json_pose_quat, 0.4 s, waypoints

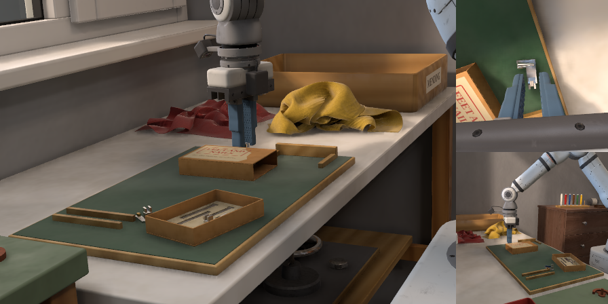R 528 -287 36, 0 1 -100, -27 -96 -1, 16. Camera -14 791 321, 46 -86 -25, -89 -46 -6
{"arm": {"position": [0.528, -0.287, 0.036], "rotation": [0.004, -0.991, 0.135, -0.001], "gripper": 0.016}}

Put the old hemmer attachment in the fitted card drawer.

{"arm": {"position": [0.528, -0.287, 0.034], "gripper": 0.007}}
